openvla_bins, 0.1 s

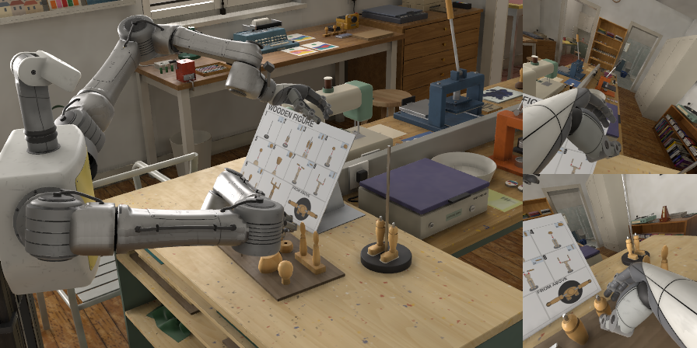R 42 139 1844, 21 29 93, 97 5 -24, 32, tips 15 28 133, 25 75 135, 7 77 135, -11 43 70. L 161 -157 1819, 70 68 -22, -57 35 -74, 34, tips 14 -25 134, 26 -76 135, 7 -76 135, -11 -43 71. Base. Camera 939, -5 -91 -40

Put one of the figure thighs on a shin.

129 130 132 128 128 128 89 128 128 128 128 128 128 128 128 128 128 128 128 128 128 128 128 128 128 84 128 128 128 128 128 128 128 128 128 128 128 128 128 128 128
